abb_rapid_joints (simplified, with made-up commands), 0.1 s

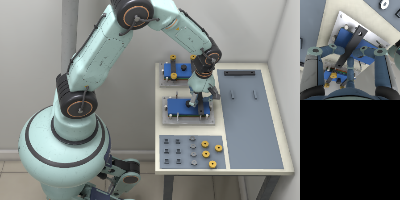R joints -16 15 116 -4 41 -160, 379 111 63, -4 -1 -100, -100 3 4, 20, tips 0 -23 133, 12 9 132, -13 9 131. Torso joints 192. Base. Camera 194 -843 1209, 0 64 -77, 100 -1 -1
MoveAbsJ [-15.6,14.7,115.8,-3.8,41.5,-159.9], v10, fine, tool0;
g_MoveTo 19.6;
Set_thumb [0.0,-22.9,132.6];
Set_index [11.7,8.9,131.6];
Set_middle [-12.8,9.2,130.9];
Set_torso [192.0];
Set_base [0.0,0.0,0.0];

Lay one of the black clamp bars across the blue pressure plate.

MoveAbsJ [-15.7,15.4,115.8,-4.2,41.1,-159.7], v30, fine, tool0;
g_MoveTo 5.1;
Set_thumb [0.0,-18.9,130.7];
Set_index [10.5,5.1,129.7];
Set_middle [-10.9,6.2,129.2];
Set_base [-0.2,0.0,0.0];
